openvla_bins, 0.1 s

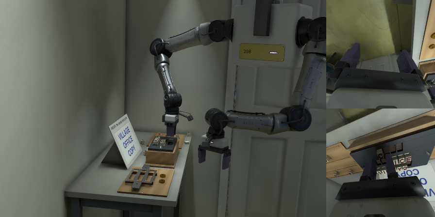R 42 128 1892, -5 98 20, -26 18 -95, 26. L 196 209 1420, -3 98 19, -79 -15 60, 94. Base. Camera 612, 3 -98 -19

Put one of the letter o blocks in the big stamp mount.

124 128 129 129 153 135 98 128 128 128 128 128 128 255 128 128 128
